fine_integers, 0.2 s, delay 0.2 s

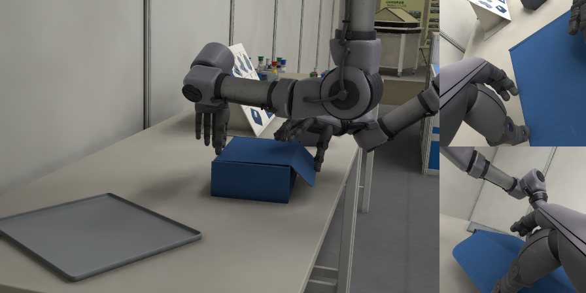R 196 -32 904, 12 71 -69, 46 58 68, 96, tips 16 -11 123, 26 102 125, 5 106 125, -16 106 122, -39 99 105. L 367 62 915, 0 1 -100, -46 89 1, 50, tips 15 -14 125, 23 -79 126, 5 -80 125, -14 -79 122, -35 -80 109. Base. Camera -268 1232 1242, 46 -85 -24, -88 -48 3
19647,-3207,90446,-7394,-27262,-12017,9600,1597,-1112,12312,2561,10241,12541,500,10612,12508,-1612,10642,12174,-3899,9868,10493,36708,6237,91508,7378,-30534,-173,5021,1531,-1406,12453,2337,-7888,12574,500,-7966,12548,-1367,-7934,12196,-3499,-8001,10910,0,0,0

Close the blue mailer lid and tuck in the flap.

20760,-2821,89599,-7170,-27296,-11845,9600,1193,-1407,12213,2609,10587,12404,500,10627,12506,-1571,10683,12175,-3988,10161,10336,36489,6327,90853,7358,-30578,39,4876,1437,-1540,12488,2345,-7874,12574,500,-7872,12539,-1350,-7951,12198,-3517,-8011,10909,4,-3,2
